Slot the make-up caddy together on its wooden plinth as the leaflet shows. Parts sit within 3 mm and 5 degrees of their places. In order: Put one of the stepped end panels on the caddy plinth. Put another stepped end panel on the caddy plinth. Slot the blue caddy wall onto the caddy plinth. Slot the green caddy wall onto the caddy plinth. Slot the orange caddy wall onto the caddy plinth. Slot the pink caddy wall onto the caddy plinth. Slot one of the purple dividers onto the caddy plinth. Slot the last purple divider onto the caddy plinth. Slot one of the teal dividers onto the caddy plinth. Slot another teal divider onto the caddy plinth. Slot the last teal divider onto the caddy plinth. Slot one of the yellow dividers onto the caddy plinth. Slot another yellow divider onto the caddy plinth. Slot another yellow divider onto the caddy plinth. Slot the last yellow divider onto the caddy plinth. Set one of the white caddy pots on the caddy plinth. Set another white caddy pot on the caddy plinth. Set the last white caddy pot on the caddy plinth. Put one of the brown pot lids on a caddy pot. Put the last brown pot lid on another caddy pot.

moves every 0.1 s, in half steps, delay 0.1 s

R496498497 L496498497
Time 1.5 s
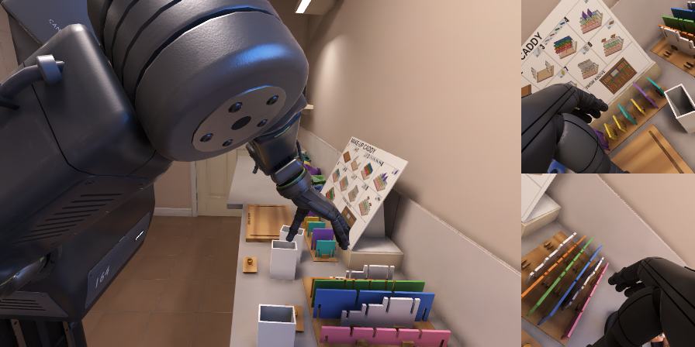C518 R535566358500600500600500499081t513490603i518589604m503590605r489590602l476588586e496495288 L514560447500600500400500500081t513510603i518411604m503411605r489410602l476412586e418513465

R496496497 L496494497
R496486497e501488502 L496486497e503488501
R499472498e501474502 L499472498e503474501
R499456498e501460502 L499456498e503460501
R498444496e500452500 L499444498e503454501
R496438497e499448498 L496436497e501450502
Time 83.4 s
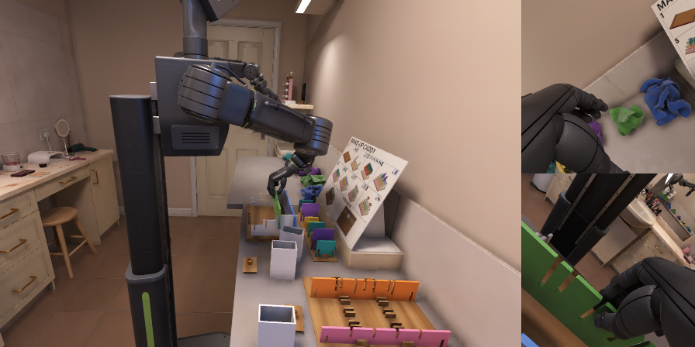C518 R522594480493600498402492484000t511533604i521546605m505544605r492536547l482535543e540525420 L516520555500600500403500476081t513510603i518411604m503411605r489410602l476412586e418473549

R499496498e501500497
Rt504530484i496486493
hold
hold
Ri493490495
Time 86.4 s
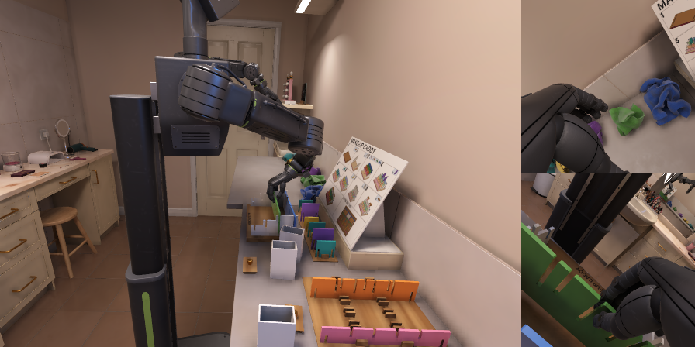C518 R522600481493600494401492485000t513533605i520545605m505544605r492536547l482535543e536526424 L516520555500600500403500476081t513510603i518411604m503411605r489410602l476412586e418472549

R498516496t501531483i497489495
R498496496i497487494m498484490
Ri498485492
Ri498486493
hold
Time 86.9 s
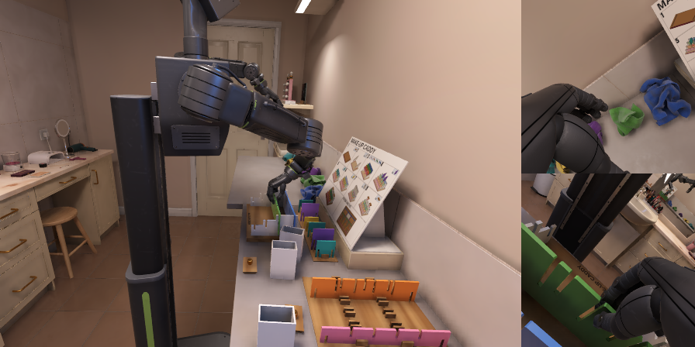C518 R522601481493600494401492485000t513533605i522545605m506544605r492536547l482535543e536528425 L516520555500600500403500476081t513510603i518411604m503411605r489410602l476412586e418472549

Ri496491496m498484489
Ri495494498
R497496495502500499500i495492497
Rt503531483i496488494
R497496495504500498500
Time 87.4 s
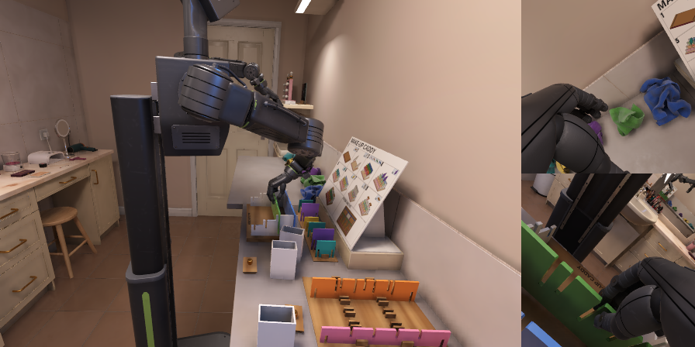C518 R523601481493600494401492485000t511533604i521546605m505544605r492536547l482535543e536527424 L516520555500600500403500476081t513510603i518411604m503411605r489410602l476412586e418472549

R497498495504500500500
R497498493504500500500t504531483i496489495m499484490e503510488
R497504495504500498500
R497508495
R497510495502500499500
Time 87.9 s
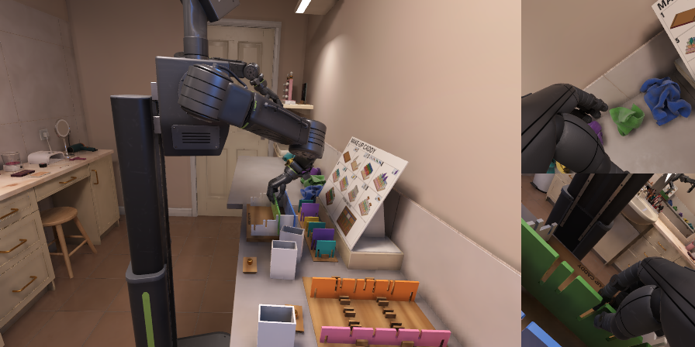C518 R523602480494600497401493485000t512533604i522545605m504544605r492536547l482535543e537529422 L516520555500600500403500476081t513510603i518411604m503411605r489410602l476412586e418472549

R496508497
hold
hold
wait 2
R496504497
R498508496501500502500
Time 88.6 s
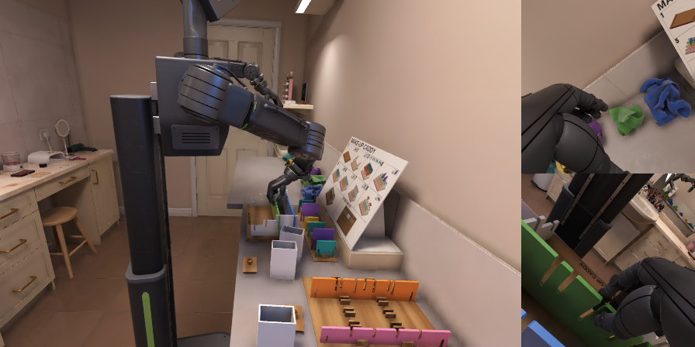C518 R522603480494600498401493485000t512533604i522545605m504544605r492536547l482535543e537529422 L516520555500600500403500476081t513510603i518411604m503411605r489410602l476412586e418472549

R498510496
R498510496t505531483i495488495m500485491
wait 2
R496506497t505527487i496489495m500487493
Rt502512496i498495498m500494497
Rt500499500i501500500m499500500
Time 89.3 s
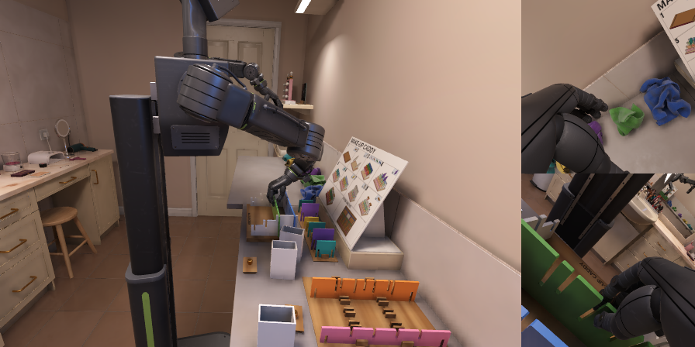C518 R523603480493600498401493485000t512533604i521546605m504544605r492536547l482535543e536530422 L516520555500600500403500476081t513510603i518411604m503411605r489410602l476412586e418472549

Rt500499500i501501500m500501500
Rt500499500i500502500m500502500
R498498496t500499500i500502500m500502500
R498482496t500496500i500504500m500505500
R499466494503502501500t500495499i499504500m501505500r500500503l501498502
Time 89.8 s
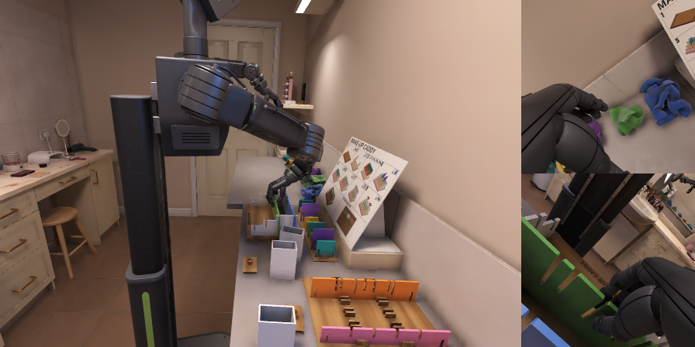C518 R522604480493600498401493485005t512530605i522548605m504547605r492536547l482535543e536530422 L516520555500600500403500476081t513510603i518411604m503411605r489410602l476412586e418472549

R505454482503508501500t501497499m501504500r500498505l500499504e526490461
R515450466503516501500t501499500r500498506l500499503e537490437
R530458442503526501500i499501500r500499503l500500505
R541468421504536500500r500500502
R545478408504542500500r500500502
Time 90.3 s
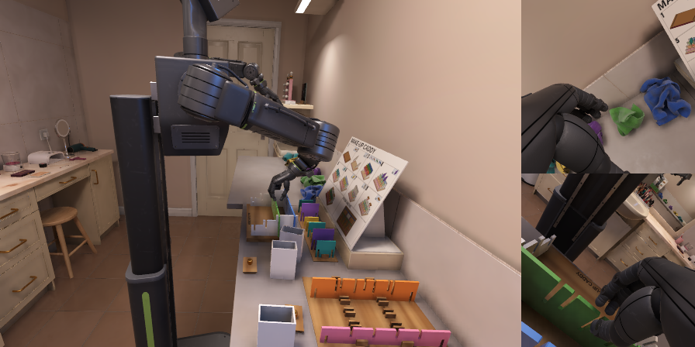C518 R526595474493600501400493496013t512526605i520552605m505552605r492535553l482533548e543528412 L516520555500600500403500476081t513510603i518411604m503411605r489410602l476412586e418472549

R547484403504544500500e532486366
R549492402504546500500e520486367
R549496402504546500500r500499501e508488370
R549498402504546500500e498488373
R549500402504546500500
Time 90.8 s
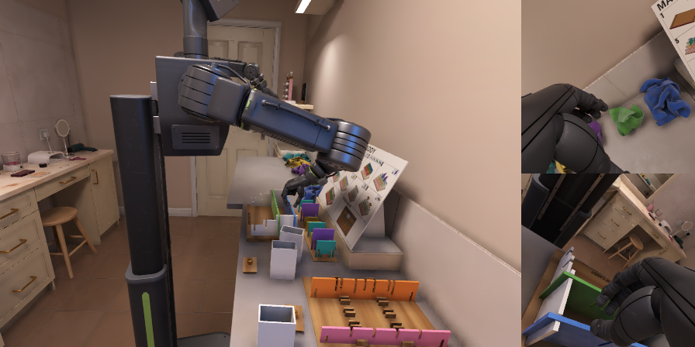C518 R537593454494600507404493528013t512526605i520552605m505552605r492534555l482533550e549525383 L516520555500600500403500476081t513510603i518411604m503411605r489410602l476412586e418472549

R549502402504546500500
R549504402504546498500
R547506403504546498500
R547506403504546498500e463486402
R547508403504546498500
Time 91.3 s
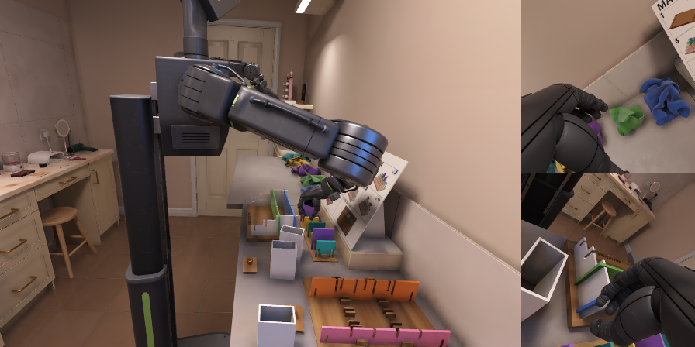C518 R549593432499599512422492562013t512526605i520552605m505552605r492534555l482533550e543523352 L516520555500600500403500476081t513510603i518411604m503411605r489410602l476412586e418472549

R549508402503546496500
R547510403503546496500
R547512403503546496500
R548512405502546495500
R548514405502546495500e454490444
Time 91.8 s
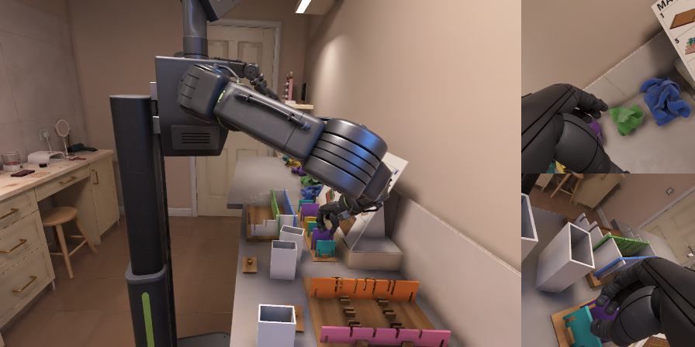C518 R560596412505599513447491584013t512526605i520552605m505552605r492534555l482533550e533521335 L516520555500600500403500476081t513510603i518411604m503411605r489410602l476412586e418472549

R550516404502546495500e457488451
R550518404502546495500e461490459
R548520405502546495500
R547522407502546495500
R544526414500542496500
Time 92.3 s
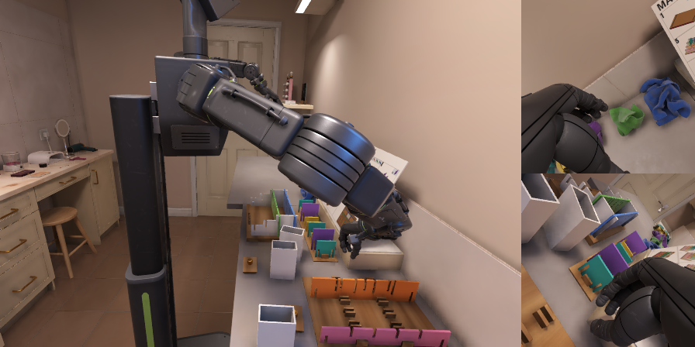C518 R570599394512599512475491596013t512526605i520552605m505552605r492534555l482533550e526519327 L516520555500600500403500476081t513510603i518411604m503411605r489410602l476412586e418472549

R539528422500536496500
R528530441500528496500
R519526460498520496500
R509518481499510498500
hold
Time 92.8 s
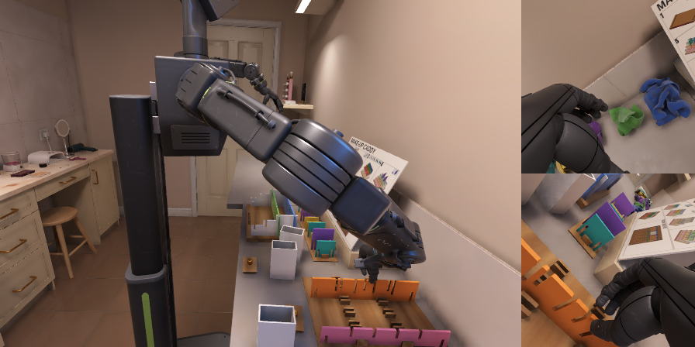C518 R578606380517598509498491600013t512526605i520552605m505552605r492534555l482533550e521521324 L516520554500600500403500476081t513510603i518411604m503411605r489410602l476412586e418472549

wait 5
R498498501
hold
hold
R498500501
hold
hold
hold
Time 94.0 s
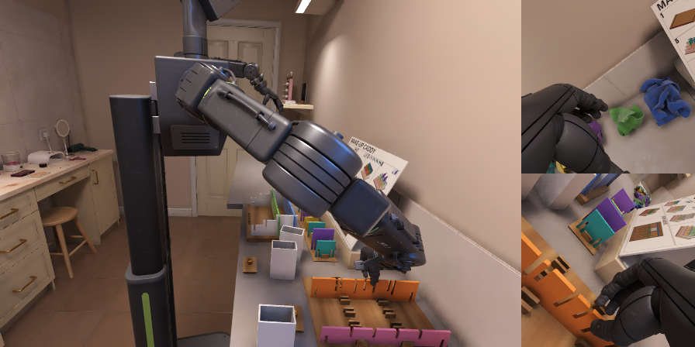C518 R578606380517598509498491600013t512526605i520552605m505552605r492534555l482533550e521521324 L516520555500600500403500476081t513510603i518411604m503411605r489410602l476412586e418472549

R497510499
R498520501
R498524501
R500520500t500503500i500498500m501497500
R497514499t500506500i500496500m501495500
R499508498i500496500m500495500
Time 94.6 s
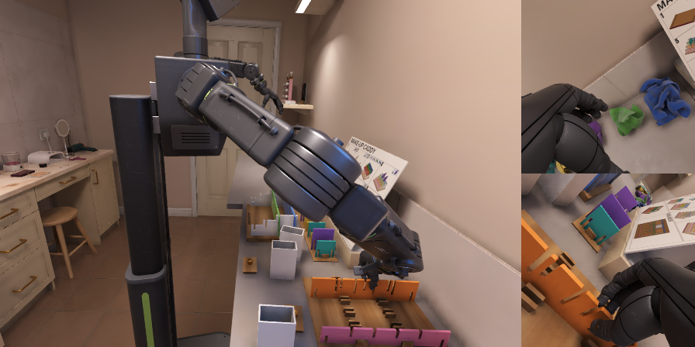C518 R578610380517598509498491600010t513528605i520551605m505550606r492534555l482533550e522524326 L516520555500600500403500476081t513510603i518411604m503411605r489410602l476412586e418472549

Rt500505500i500495500m500494500
Rt500505500i500495500m500494500
Rt500500499i500495500m500500499
Rt501508498i499497499m499496498
Rt502521491i498493496m499490494r500500498l501500499
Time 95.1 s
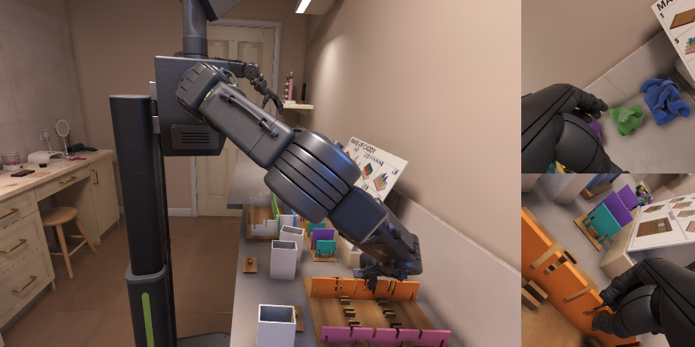C518 R578611380517598509498491600002t512531605i520546606m506546606r492534555l482533550e522524326 L516520555500600500403500476081t513510603i518411604m503411605r489410602l476412586e418472549

R497498499t504532484i497487494m498485492l501500498
R497484499t505534481i496485492m498483490r500500497
R497466499t505532482l500500498
R497444499r500500498l500500498e494462483
R492426502t505533481i493488494r500500498
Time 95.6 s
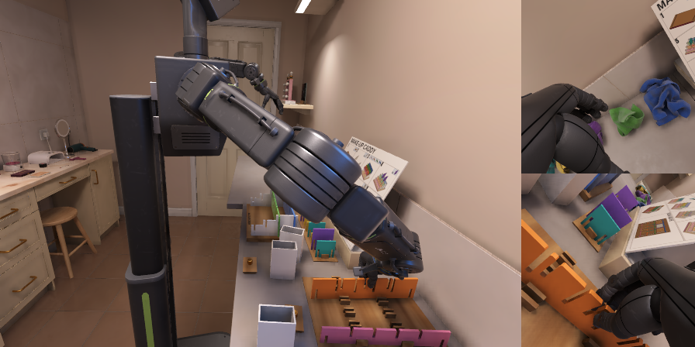C518 R578609380517598509498491600000t512533605i524543604m506545606r492534553l482533547e521523325 L516520555500600500403500476081t513510603i518411604m503411605r489410602l476412586e418472549

R475410507500492500500
R452402516500484500500t506533481m498482489r500500498l500500498
R425406524500476500500
R404418531500470500500i493487494r500500498
R390434538500464500500
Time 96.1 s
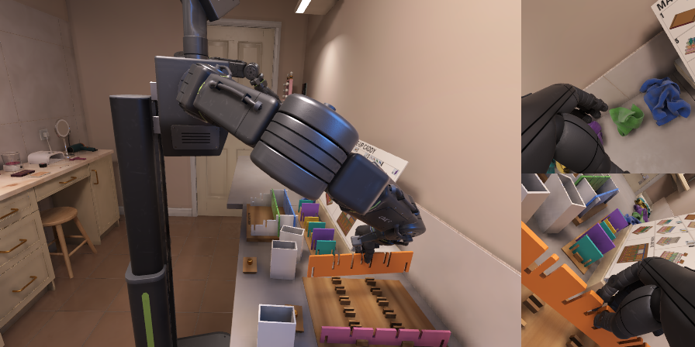C518 R569589383517598510489492599000t512534604i523543604m505545606r492533550l482533544e514511317 L516520555500600500403500476081t513510603i518411604m503411605r489410602l476412586e418472549

R382448544501460502500t507532481i495485492r500501499l500501499
R380460550501458502500
R380468554501456502500t503531482i501482491m499486492r500501499
R382474559501454502500
R385478567501452502500
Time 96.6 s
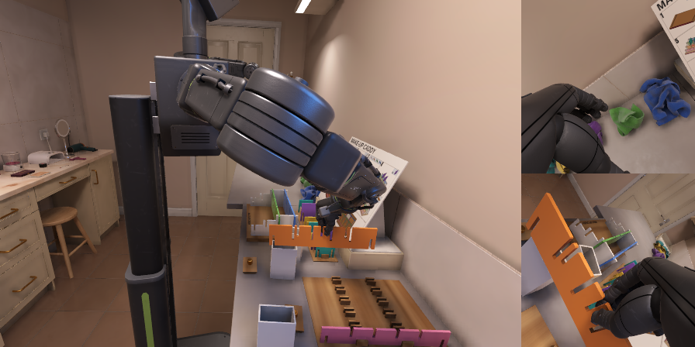C518 R547580392514598514464492593000t516534604i518547606m505542605r492534548l482534544e508508314 L516520555500600500403500476081t513510603i518411604m503411605r489410602l476412586e419472549

R391484573501452502500
R398488580501452502500t500531483i498481491m499487492r499501499l500501499e556516531
R410492586501452502500e575524547
R421494592500452500500
R431498598500452500500t500532482i495484492m499486491r500501500
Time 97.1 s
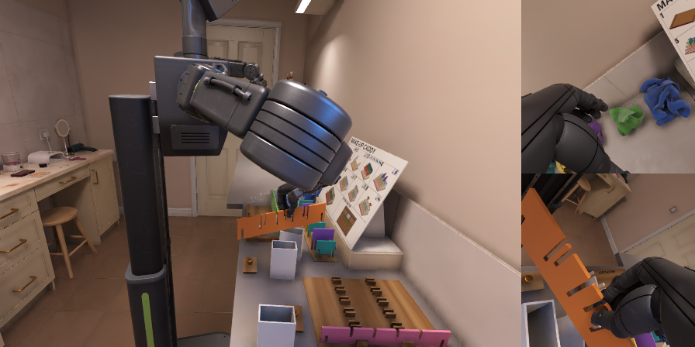C518 R525576408508598517434492575000t515533605i521546605m505543605r491535547l482535543e516511319 L516520555500600500403500476081t513510603i518411604m503411605r489410602l476412586e419472549

R441500605500454500500
R451502613503454501500
R460504618503454501500e599538646
R472508624503454501500
R480510628500454500500
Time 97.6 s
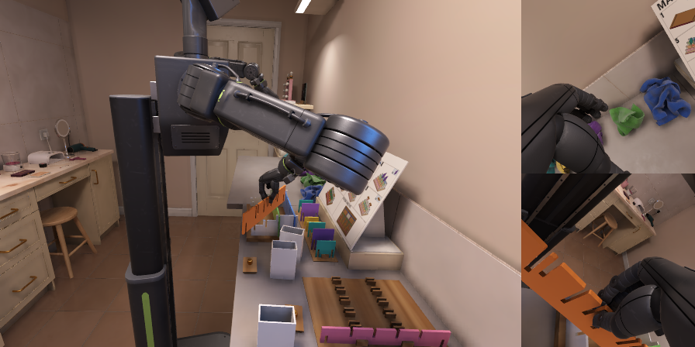C518 R512577433501598519411492545000t513533605i521544605m506545606r492536547l482535543e542522349 L516520555500600500403500476081t513510603i518411604m503411605r489410602l476412586e418472549

R488514631500456500500
R494514633502456499500
R500518632502458499500e515522670
R503520629502460499500e500518666
R504524617502464499500e487514652
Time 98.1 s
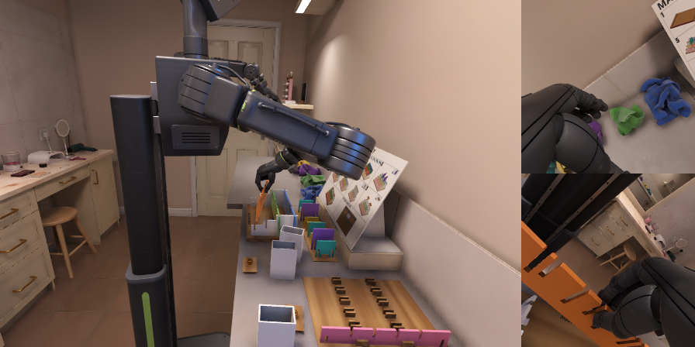C518 R511580459495598518402492516000t513533605i521544605m506545606r492536547l482535543e549527378 L516520555500600500403500476081t513510603i518411604m503411605r489410602l476412586e418472549

R506526603502468499500
R506526574502476499500
R504524547502484499500e480504567
R503516521e490498536
R503508505
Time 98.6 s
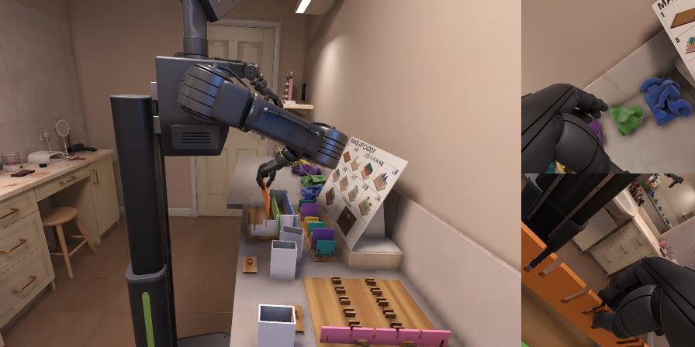C518 R511586480490598516401491493000t513533605i521544605m506545606r492536547l482535543e544530406 L516520555500600500403500476081t513510603i518411604m503411605r489410602l476412586e418472549

hold
hold
hold
hold
Rt503533481m498484490
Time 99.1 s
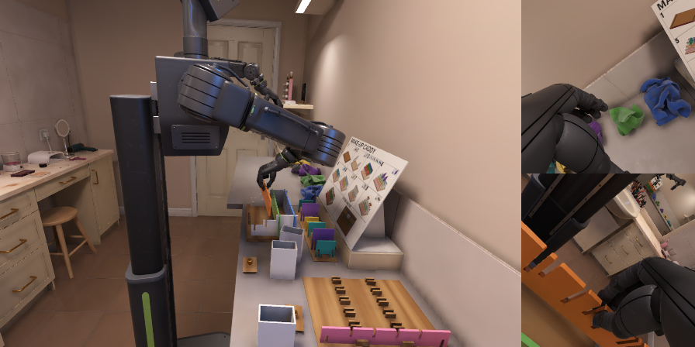C518 R512587481491598516401492493000t513533605i521544605m506545606r492536547l482535543e544529406 L516520555500600500403500476081t513510603i518411604m503411605r489410602l476412586e418472549

hold
hold
R500498496
hold
hold
hold
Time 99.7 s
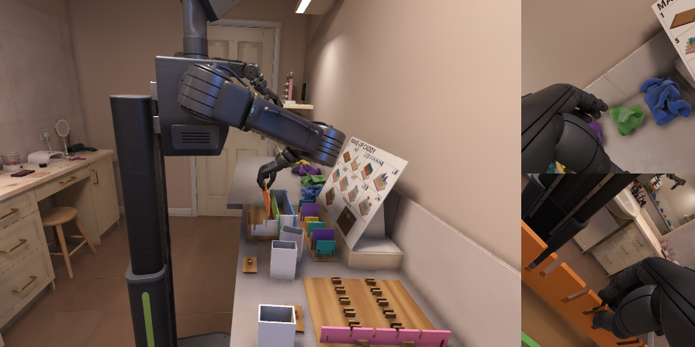C518 R512587480491598517401492493000t513533605i521544605m505545606r492536547l482535543e544529406 L516520555500600500403500476081t513510603i518411604m503411605r489410602l476412586e418472549

R496506497501502497500
R494514496500506496500
R494518496500506496500
R494518496500506496500
hold
hold
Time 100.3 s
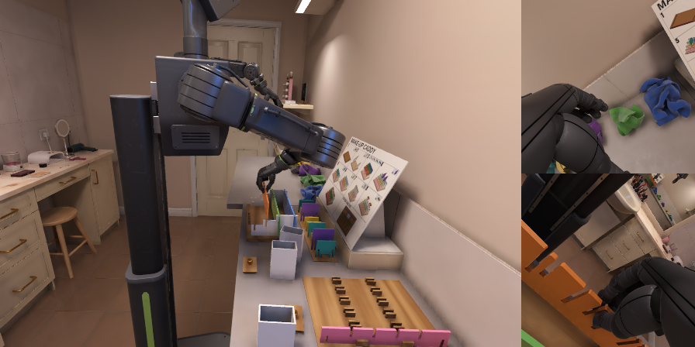C518 R511590480494598517400494497000t513533605i521544605m505545606r492536547l482535543e544531405 L516520555500600500403500476081t513510603i518411604m503411605r489410602l476412586e418472549

R498500496
hold
hold
R498506496
R498514496497500499500
R498518496
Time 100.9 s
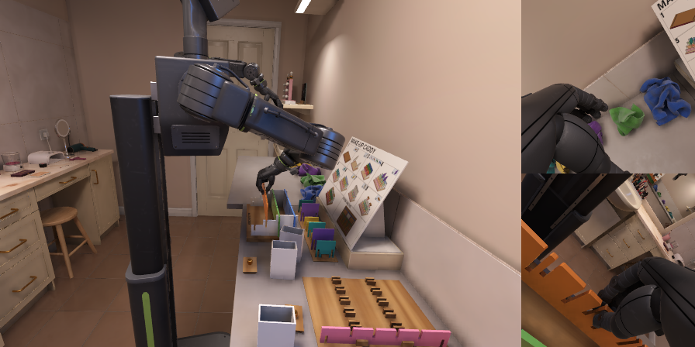C518 R511591480494598517400495497000t513533605i521544605m505545606r492536547l482535543e544531405 L516520555500600500403500476081t513510603i518411604m503411605r489410602l476412586e418472549

R499516498
R498510496
hold
R498502496
hold
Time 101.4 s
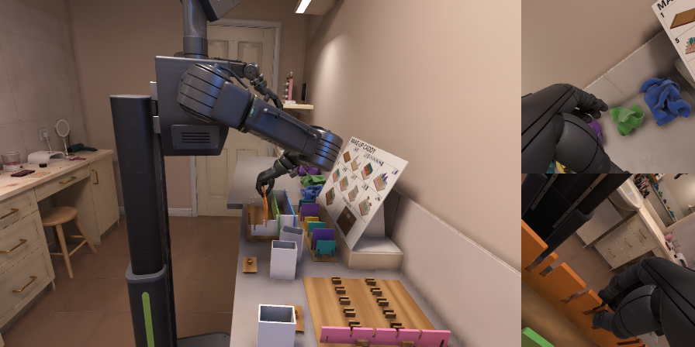C518 R511594480495599516400495497000t513533605i521544605m505545606r492536547l482535543e543532406 L516520555500600500403500476081t513510603i518411604m503411605r489410602l476412586e418472549

hold
R499502498
R499506498
R499512498501500502500
R498514496i495485492m499484490
R498514496
R499514494
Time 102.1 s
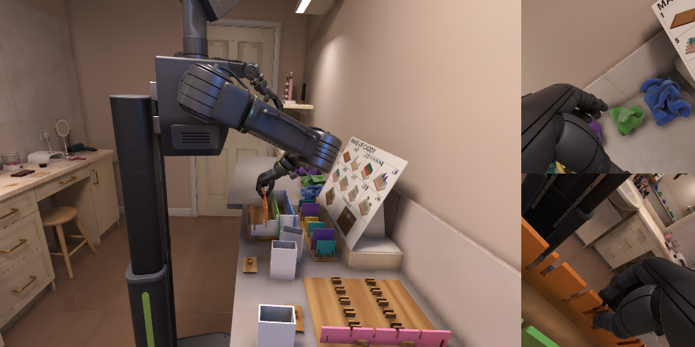C518 R511596480494599516400494497000t513533605i520544605m505545606r492536547l482535543e542533406 L516520555500600500403500476081t513510603i518411604m503411605r489410602l476412586e418472549

R499514494
R499514494t503533481i498486493
R497514495
R498514496
R498514496i492485492
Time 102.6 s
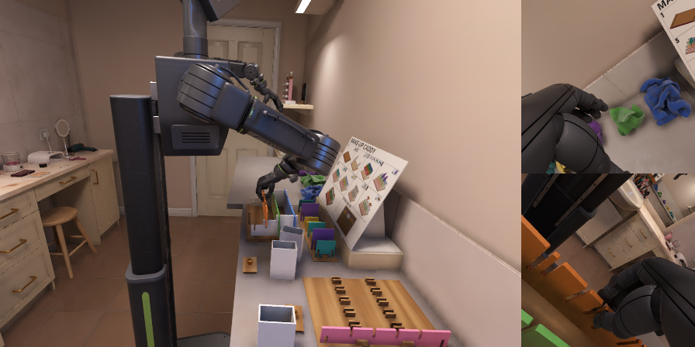C518 R511599480494599516400494497000t512533605i524543604m505545606r492536547l482535543e541535406 L516520555500600500403500476081t513510603i518411604m503411605r489410602l476412586e418472549

R499514498
R499514498e496502506
R499514498e497502508
R498514501
R498514501t505532482
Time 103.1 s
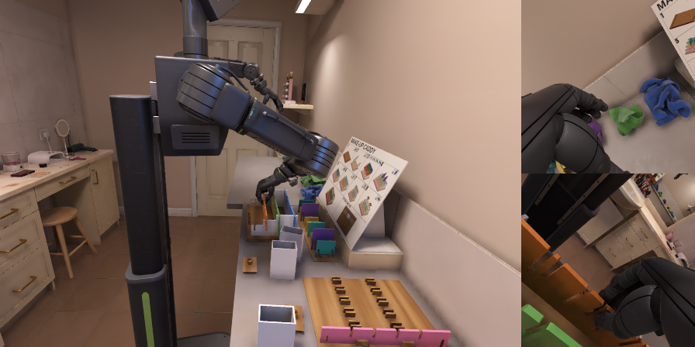C518 R512602479494599516400494497000t511534604i521544605m505545606r492536547l482535543e541536406 L516520555500600500403500476081t513510603i518411604m503411605r489410602l476412586e418472549

R497512499
R497514499
R497514499
R497514499
R497512499
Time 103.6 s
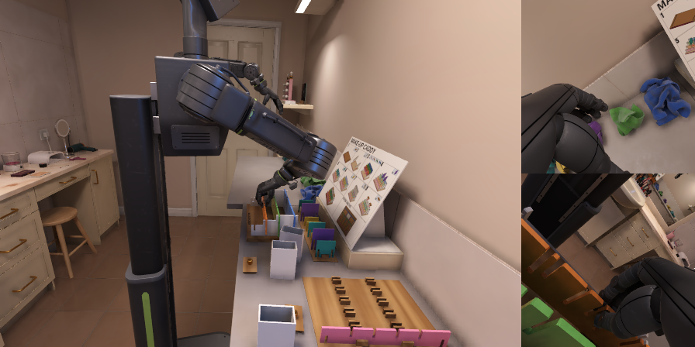C518 R512605479494599516400494497000t511533604i521545605m505545606r492536547l482535543e540538407 L516520555500600500403500476081t513510603i518411604m503411605r489410602l476412586e418472549

R497512499
R497510499t505533481
hold
hold
R497500499t504529485i495485493m499486492
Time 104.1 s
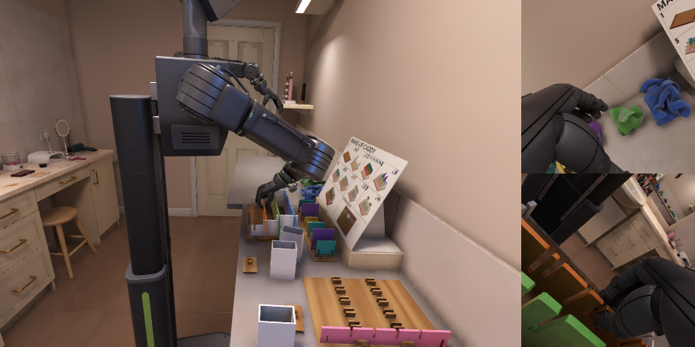C518 R512607479494599516400494497000t512533604i521544605m505545606r492536547l482535543e539539407 L516520555500600500403500476081t513510603i518411604m503411605r489410602l476412586e418472549

Rt502513495i498494497m500494497
Rt500499500i499500500m500501500
Ri499502500
R499500498t500499500i500502500m500501500
R499496498t500499500i500502500m500502500
R498482496t500496500i500504500m500505500
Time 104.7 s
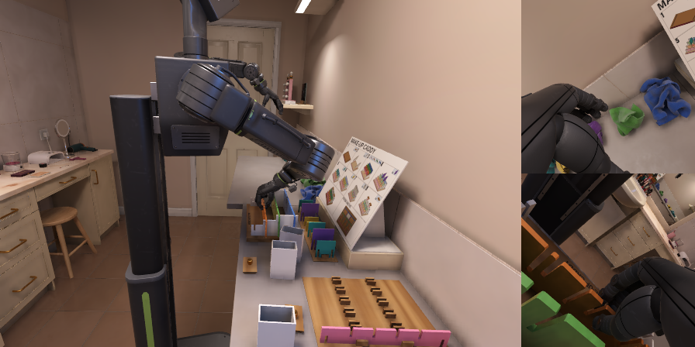C518 R511607480494599516400494497004t512531605i521547605m505547606r492536547l482535543e539539407 L516520555500600500403500476081t513510603i518411604m503411605r489410602l476412586e418472549

R499464494500502500500t500494499i499505500m500506499r500499504l500499501
R509442476500508500500t500496499m500504499r500499503l501498504
R518428454498516501500t501499500m500501500r500499506l500499503e538458440
R534432422498526501500r500499504l500499505e544454405
R546446399496534502500r500499504e537458377
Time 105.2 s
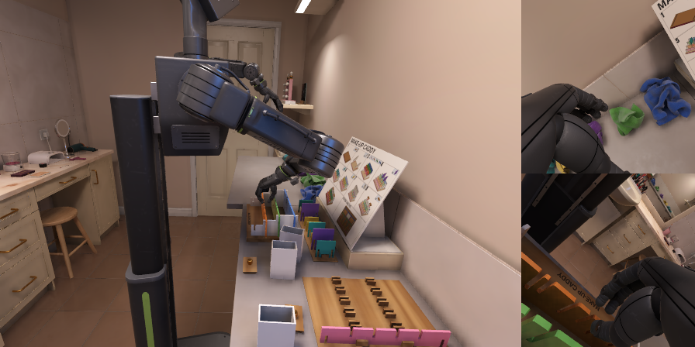C518 R514598475495599516400494503014t512526604i520552605m505552605r492534552l482534546e543535402 L516520555500600500403500476081t513510603i518411604m503411605r489410602l476412586e418472549

R553464382496538502500r500500502l501499503e524466358
R555476377496542502500e508472353
R556486374495542503500r500500501e495472352
R556490374495544504500l500500501e482474356
R558496374495542504500
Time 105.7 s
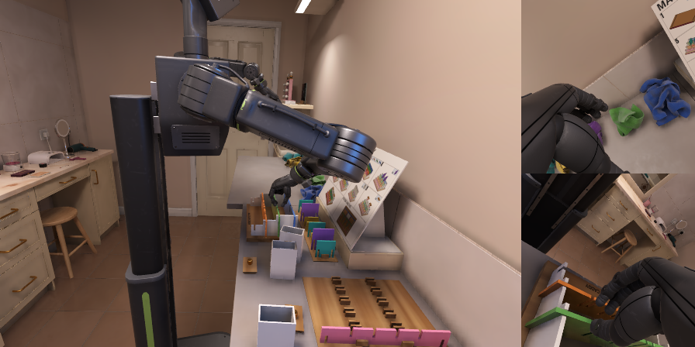C518 R526591451499599514405494532013t513526605i520552605m505552606r492534555l482533550e548527373 L516520555500600500403500476081t513510603i518411604m503411605r489410602l476412586e418472549

R558500374495542504500
R557504372495542503500
R557506372495544503500
R556508374497544504500e442472399
R556512374497544504500
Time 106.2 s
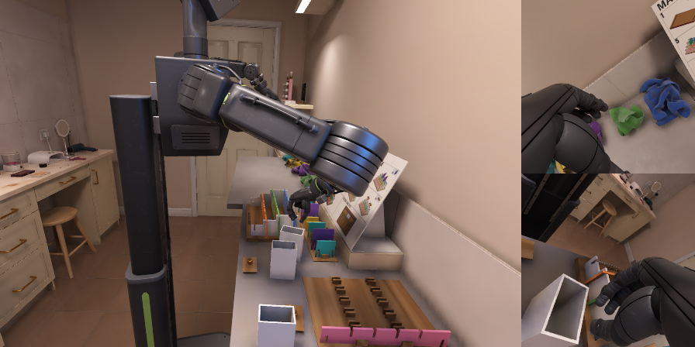C518 R539591424500599512421493561013t513526605i520552605m505552606r492534556l482533550e539523344 L516520555500600500403500476081t513510603i518411604m503411605r489410602l476412586e418472549

R559512375497542504500
R559514375497542504500
R558516374497542504500
R556518374497542504500
R557520376497542504500
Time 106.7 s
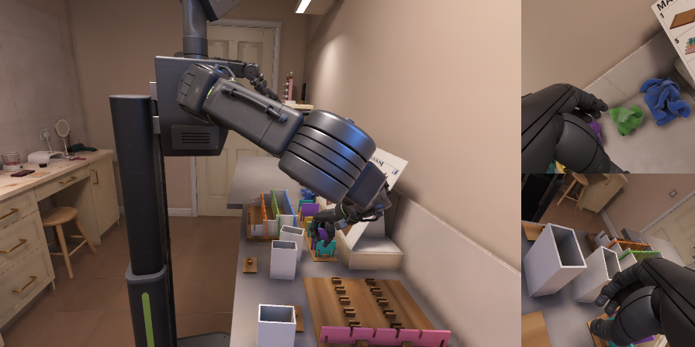C518 R551594398501599511444492582013t513526605i520552605m505552606r492534556l482533550e526518327 L516520555500600500403500476081t513510603i518411604m503411605r489410602l476412586e418472549

R557522376497544504500
R557526376497544504500e475492481
R557528376497542504500
R556532379497542504500
R555534382497540504500
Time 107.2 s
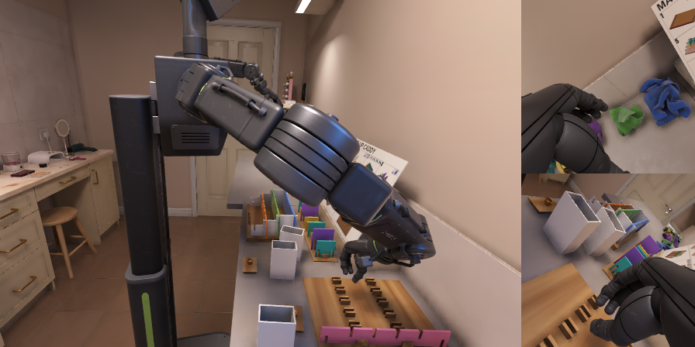C518 R564600371500600509473491596013t513526605i520552605m505552606r492534556l482533550e518516321 L516520555500600500403500476081t513510603i518411604m503411605r489410602l476412586e418472549

R549538391499538503500
R542542405499532503500
R530540433498524501500
R518534458498516501500
R509522482
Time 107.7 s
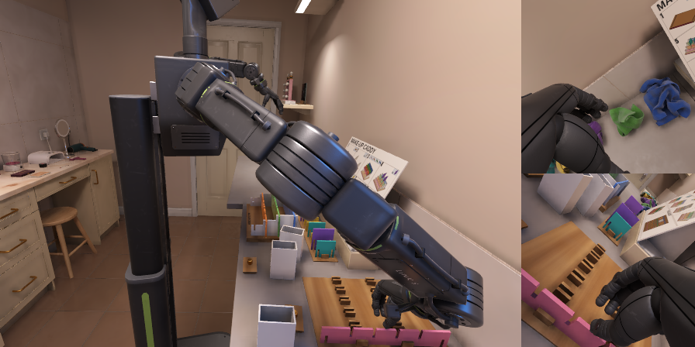C518 R574609350500600509498491600013t513526605i520552605m505552606r492534556l482533550e519522324 L516520554500600500403500476081t513510603i518411604m503411605r489410602l476412586e418472549

hold
hold
hold
hold
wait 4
R497510504
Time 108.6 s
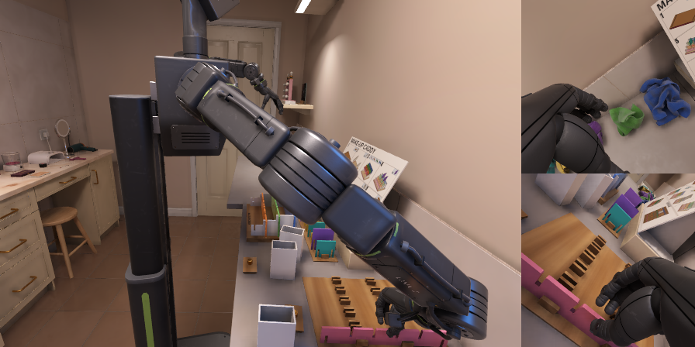C518 R575610349500600508499492600013t513526605i520552605m505552606r492534556l482533550e520524324 L516520554500600500403500476081t513510603i518411604m503411605r489410602l476412586e418472549

R497522504
R497526504
R498524501t500503500i500498501m500497500
R497516499t500506500i500496501m500494500
Ri500495500
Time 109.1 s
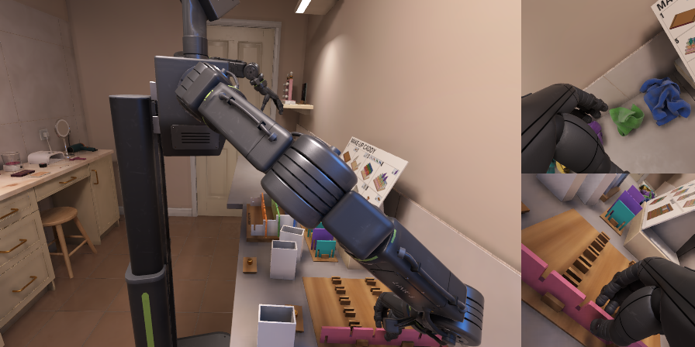C518 R575615350500600508499492600011t513528605i520551606m505551606r492534556l482533550e521527327 L516520555500600500403500476081t513510603i518411604m503411605r489410602l476412586e418472549

Rt500505500i499493500m500494500
R498500501t500504500i500493500m500494500
Rt500507497i499496498m500496498
Rt502520491i498492495m499492494r500500498l500500498
Rt504532483i496488493m499487491l501500498
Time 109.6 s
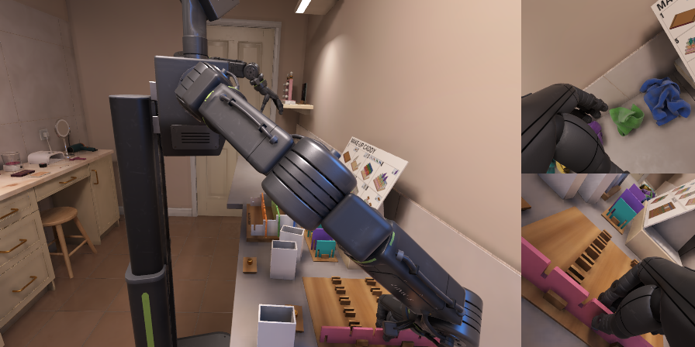C518 R575615350500600508499492600002t513531605i521545606m506545606r492534556l482533550e521527327 L516520555500600500403500476081t513510603i518411604m503411605r489410602l476412586e418472549

R499496498t505532481i496486492m499485490r500500497l501500498
R497482499t505531483i497485493l501500498e489498490
R497464499r500500498e484486481
R493440503502498499500r500500498l500500498e478468471
R488420508502496499500r500500498l500500498e475450465
